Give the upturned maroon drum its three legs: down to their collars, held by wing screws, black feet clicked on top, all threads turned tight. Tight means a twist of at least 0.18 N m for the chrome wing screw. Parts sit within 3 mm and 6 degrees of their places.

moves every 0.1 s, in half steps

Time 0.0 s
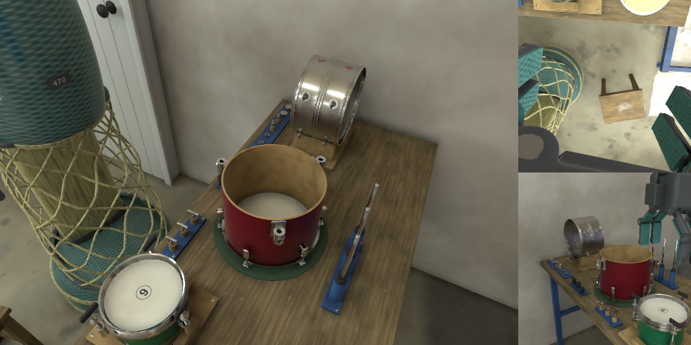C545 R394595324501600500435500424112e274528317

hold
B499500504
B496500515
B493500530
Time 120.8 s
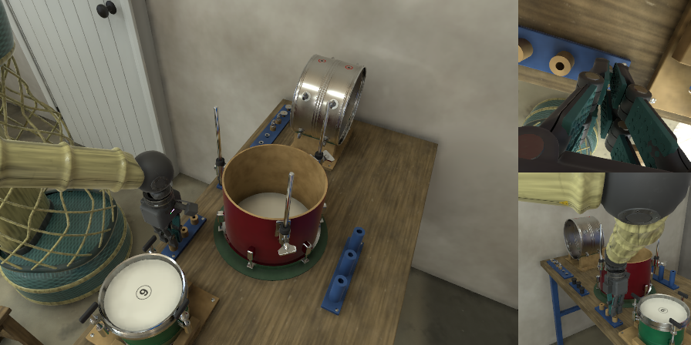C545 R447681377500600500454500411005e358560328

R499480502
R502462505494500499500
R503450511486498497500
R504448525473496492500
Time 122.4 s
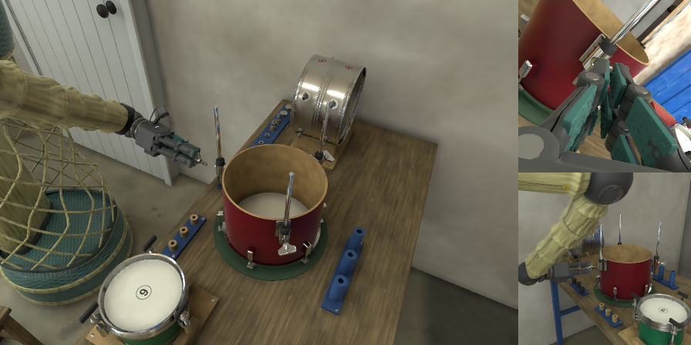C545 R458649419588510454462458418005e393560359

R514486528485482473500
R506492515492490486500
hold
hold
hold
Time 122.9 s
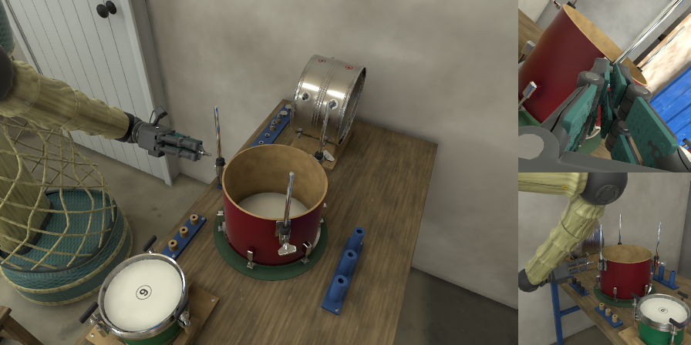C545 R459647422591500459463458417005e396561364

R500508496
R500516491
R502522485
R505524482
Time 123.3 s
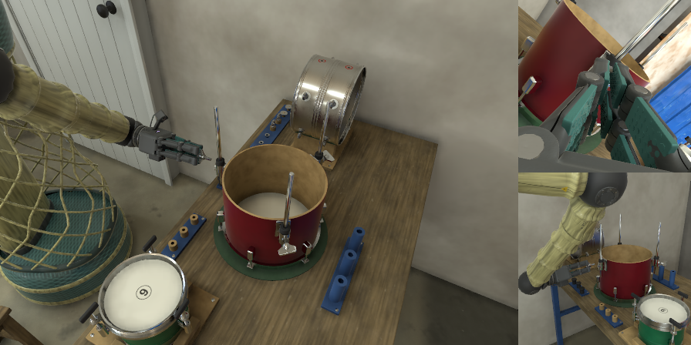C545 R460651420591500459463458417005e395562364

R508516486
R507506492e496506495
R504500497e496504495
hold
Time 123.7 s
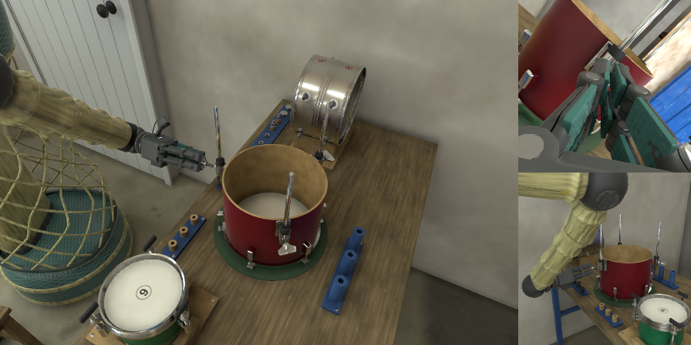C545 R461653418591500459463458417005e395564363

hold
hold
R502500501
R505500498
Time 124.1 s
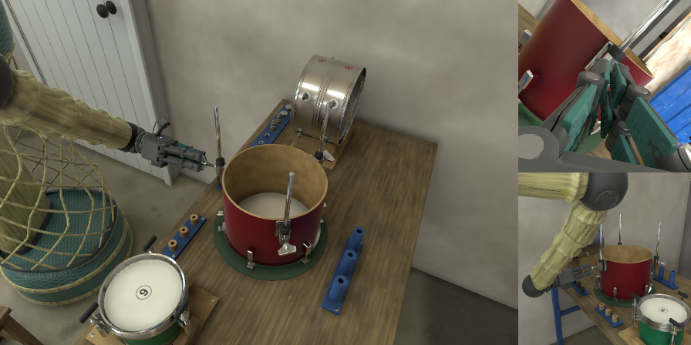C545 R462653418591500459463458417005e395563363

R506498497
R505498498
R505500498
R505500498
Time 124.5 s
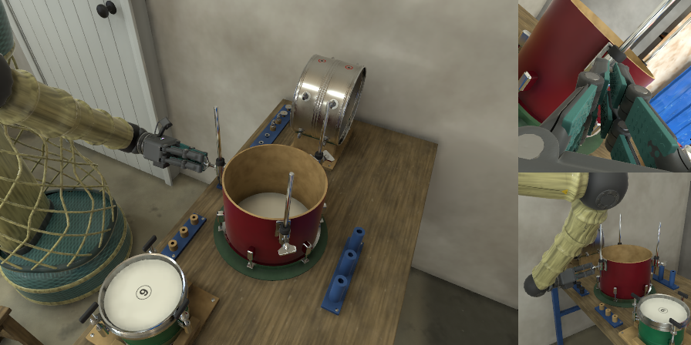C545 R463653417591500459463458417005e395563363

hold
R503498499
R503498499
R503498499
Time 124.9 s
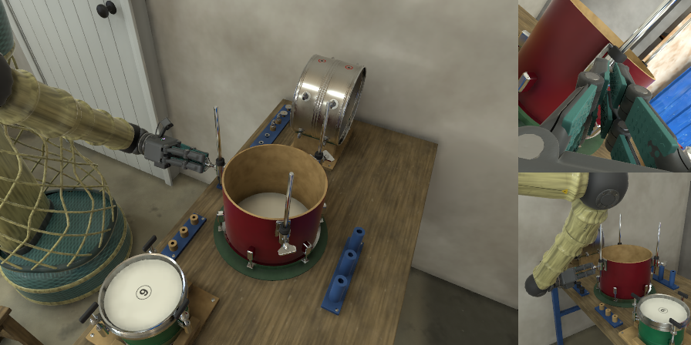C545 R464653417591500459463458417005e395563363

hold
hold
R499500502522500489500
R499500502549500477500
R499500502572500469500
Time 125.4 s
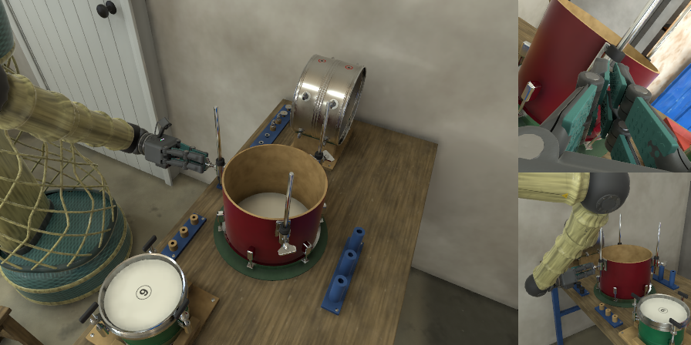C545 R464653417591500459460476411005e392566360

R499500502586500461500e455554461
R499500502591500459500
R499500502591500459500
R498502503591502459500e457552474
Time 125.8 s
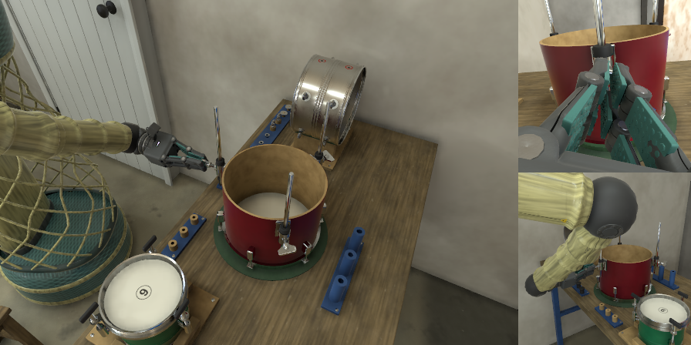C545 R464653417591500459464547419005e383576352

R498500503591500459500
R498500503592500458500
R498500503590502458500
R498500503577502465500e467540489
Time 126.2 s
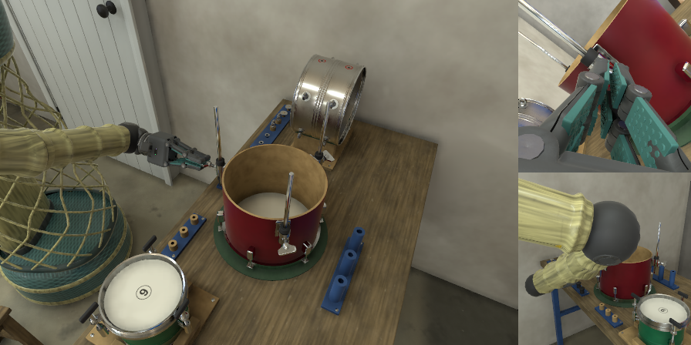C545 R464653416592500460487595471005e375585348

R498500503558502473516
R498500503534502484500
hold
hold
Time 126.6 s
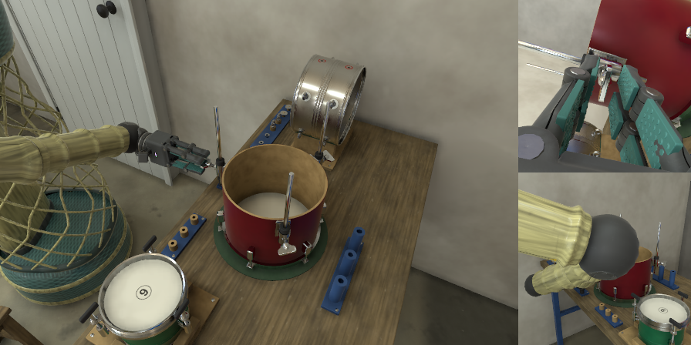C545 R464653417591500459500600500022e371590347

R496500503
R485500506
R475500511495498504522
R474496513478488522500
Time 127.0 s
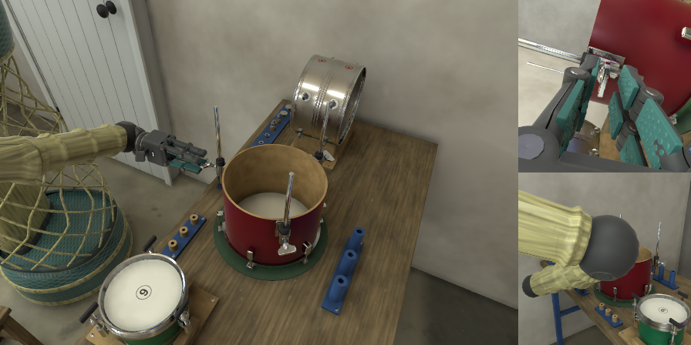C545 R461653418592501460498600498025e371590346

R479492509460476544500
R484488505446470559500e486418456
R487490502437466568500e488408459
R493490501435462571500
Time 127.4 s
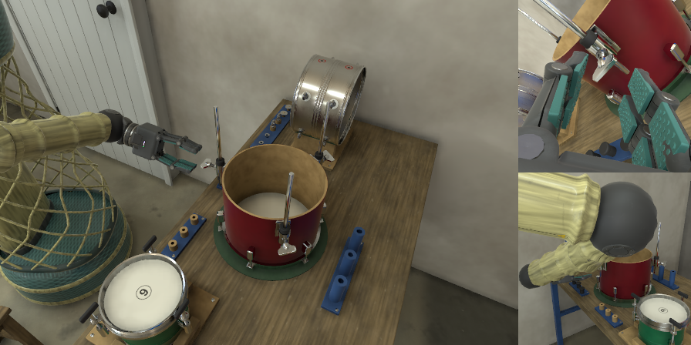C545 R457652419593526474465584458044e369574338

R497488498435462571500
R497488498434462573500
R497488496435464571500e536398518
R500488496445470561500e541416530
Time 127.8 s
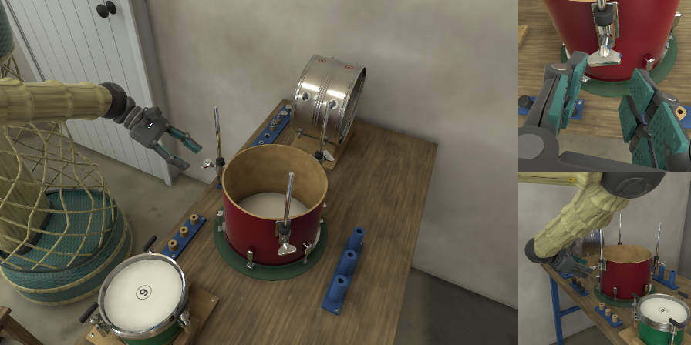C545 R456650419577560476453528416044e374551338

R499490497457476549500
R501494498475486529500
hold
R500498500
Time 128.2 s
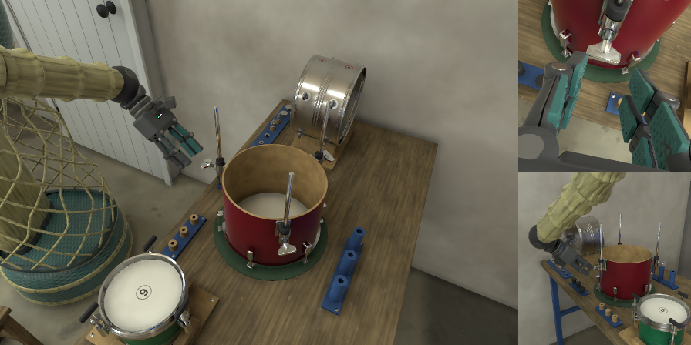C545 R456648418565570471460500408044e379542343

hold
hold
hold
R499500502
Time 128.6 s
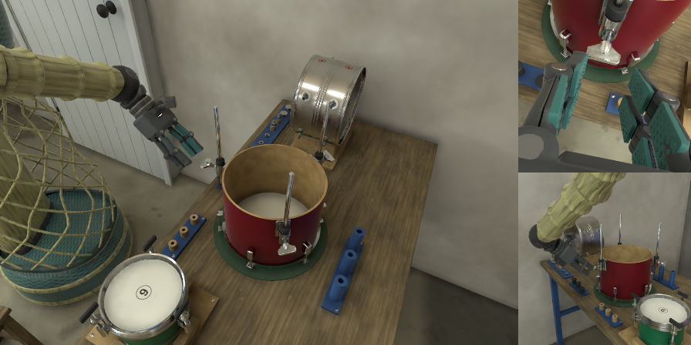C545 R456648418565571471459500409044e379542343

R499500502
hold
hold
R503500499500500500460
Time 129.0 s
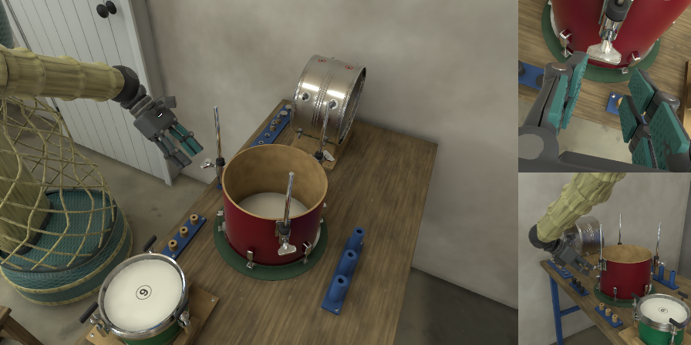C545 R456648418565571471459500409044e379542343

R506502497500500500460
R513502493500500500460
R517500491500500500477
R519498490
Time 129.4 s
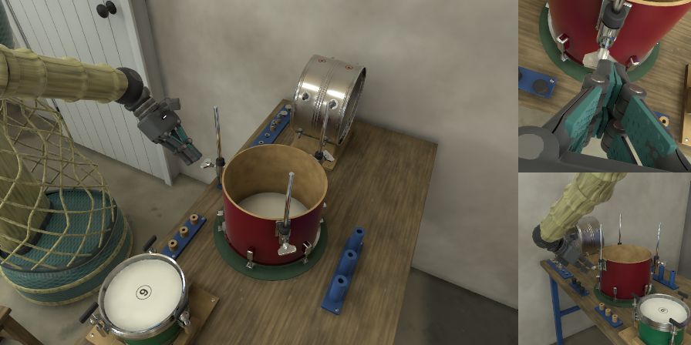C545 R459649416565571471459500409000e379541343

R517500489
R504510481
R490522472e482512483
R489536478e488526489
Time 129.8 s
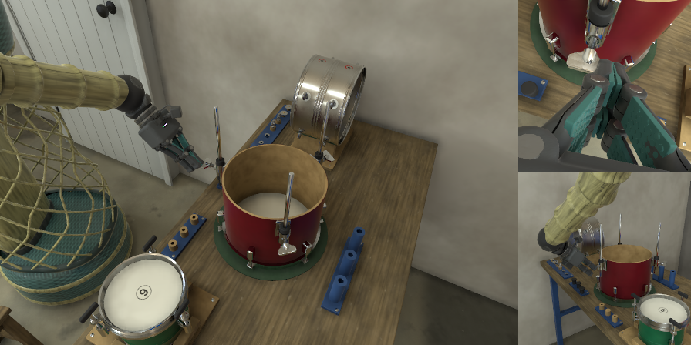C545 R459652412565571471459500409000e377542341

R497544494
R507544513
R512536527
R517520539
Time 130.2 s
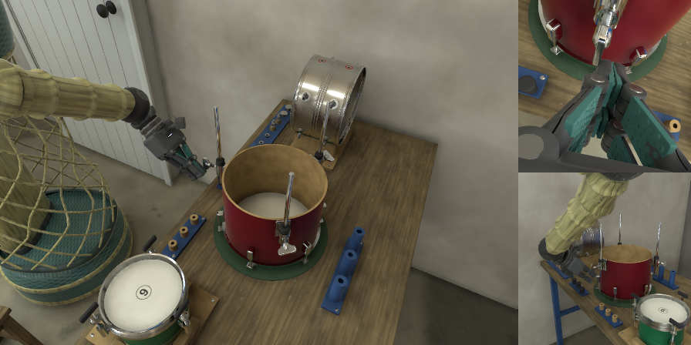C545 R461661415565571471459499409000e381548345

R519504545
R519488545e527504529
R515476538
R511462522
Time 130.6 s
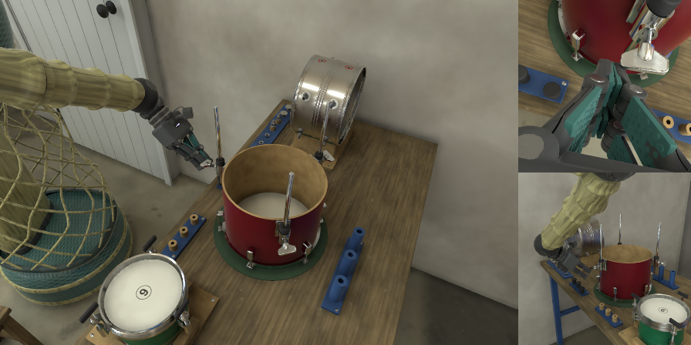C545 R464658423564571471459499409000e387548351

R505450507
R497452489
R490462476
R484478463e467490468
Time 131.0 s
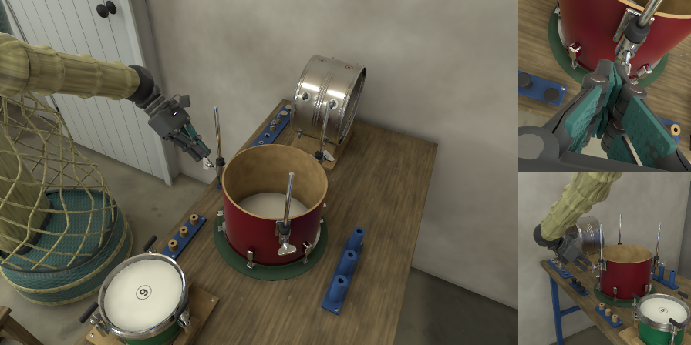C545 R463649421565571471460500409000e384542348

R480492454e464498466
R480510454e466504467
R484522463e474514476
R491538479
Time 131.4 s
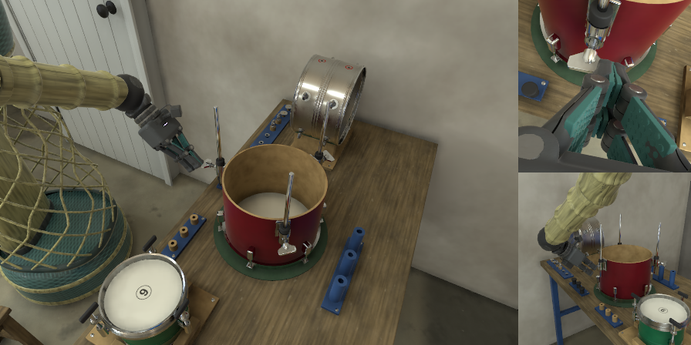C545 R460652412565571471460500409000e377543341

R497548494
R506546510
R511536525
R517520539
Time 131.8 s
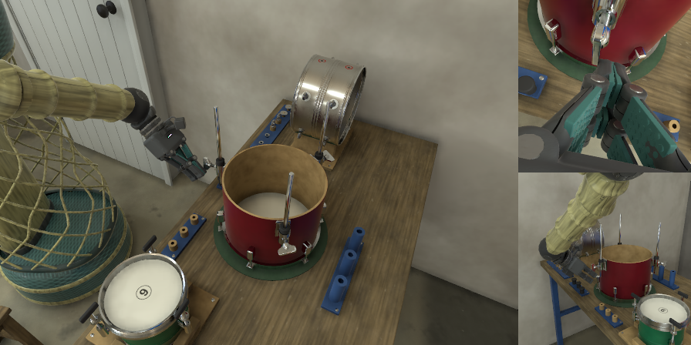C545 R461661414565571471459500409000e381547345

R519504547e535508536
R520488546e527504529
R516476537
R511462522
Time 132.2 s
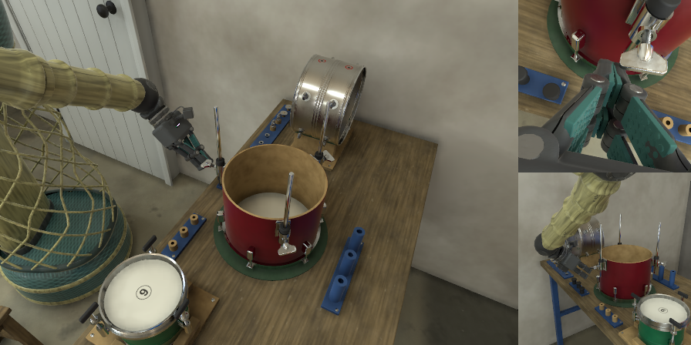C545 R465658423564571471459499409000e387548351

R505452507
R497452489
R490460476
R482478462e465488464
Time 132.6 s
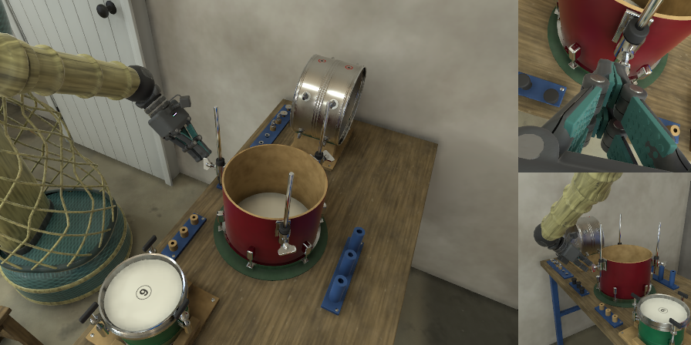C545 R464649420565571471460500409000e384542348

R479494456e461500462
R480512454e468506471
R484522463e476508477
R491536479e492520493
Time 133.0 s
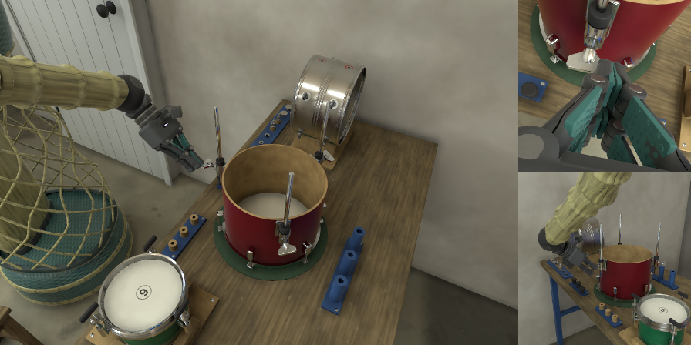C545 R460652412565571471459500409000e377543341

R498548495e510526508
R507546513e522526522
R513536526e528524527
R517520539
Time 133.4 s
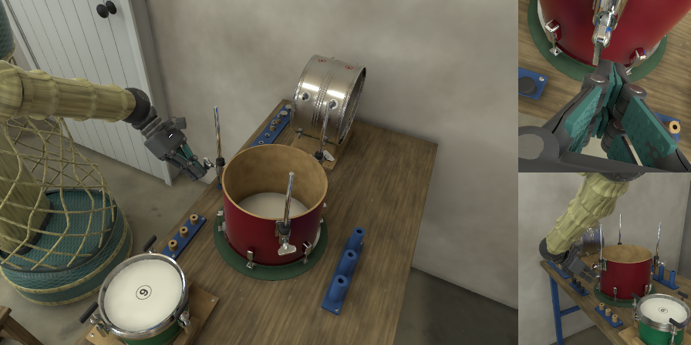C545 R462661414565571471459500409000e381548345

R519504545
R519488545
R515476538
R511462522e509482509
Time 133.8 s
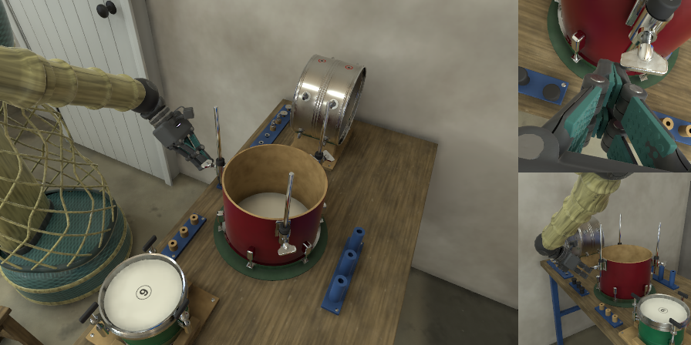C545 R465658423565571471459499409000e387547351

R503452506e493478492
R497452489
R491462475
R484478463
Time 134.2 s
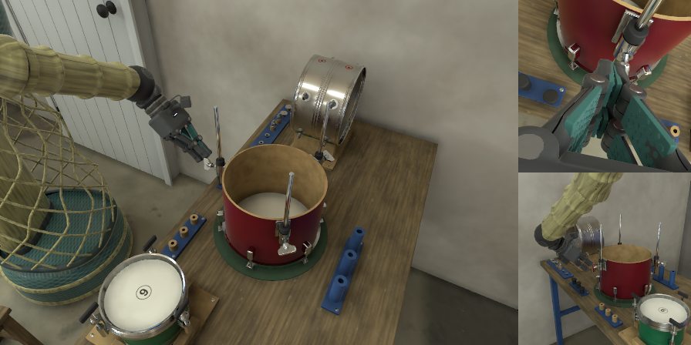C545 R464649420565571471460500409000e384542348

R481492460
R486498472
hold
hold
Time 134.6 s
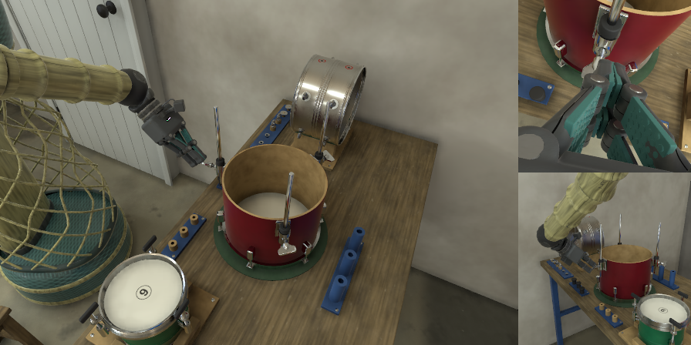C545 R462649415565571471459500409000e379541343

R501500503
R498502499
R493510484e488510489
R488522473e480518482
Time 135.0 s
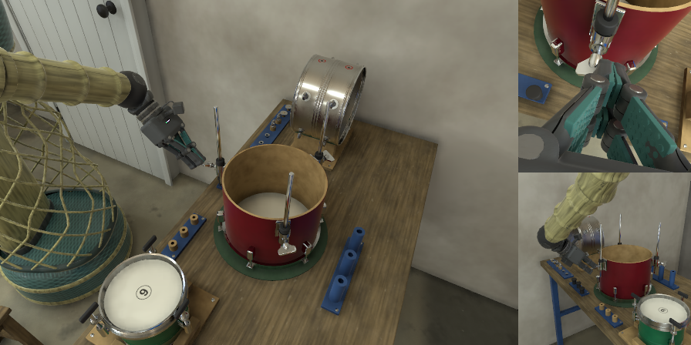C545 R461650413565571471459500409000e378542342

R489538478
R498546492
R508546511
R512536527
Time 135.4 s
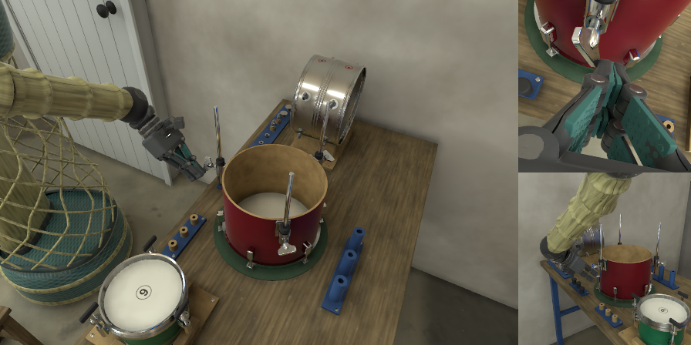C545 R461660412565571471459499409000e379547343

R516518541
R520502546e533510535
R521488544e527502529
R516478537e521494523
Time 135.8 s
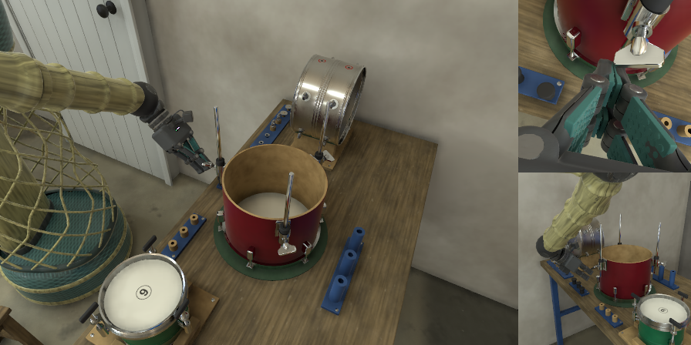C545 R465660422564571471459499409000e386549350

R511462522e509484509
R503450506e495476493
R497450489
R489462475
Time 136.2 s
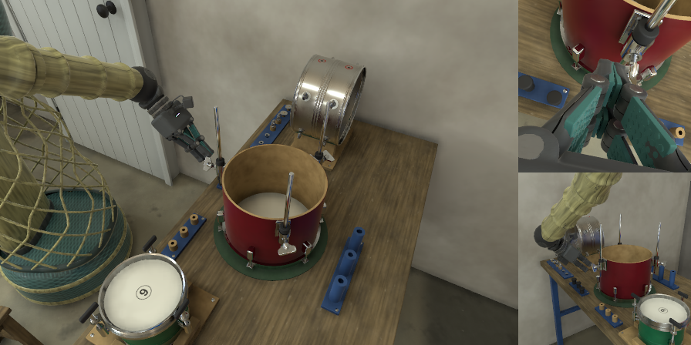C545 R465650422565571471459500409000e385544349

R482482462
R479494456
R481510455
R484522463e474516476
